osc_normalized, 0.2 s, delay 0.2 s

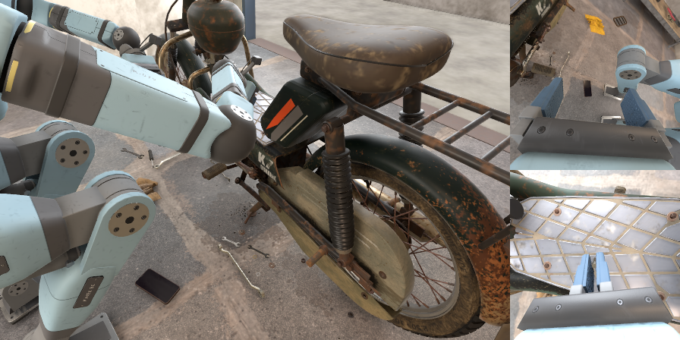R 733 -91 504, 63 11 -77, 16 -99 0, 9. L 452 36 600, -19 -80 -57, -94 -1 33, 94. Camera 81 -775 986, 54 55 -64, 71 -71 -1

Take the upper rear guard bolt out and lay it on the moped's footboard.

[0.003, -0.001, -0.009, -0.007, 0.002, 0.003, 0.86, 0.000, 0.000, 0.000, 0.000, 0.000, 0.000, -1.00]
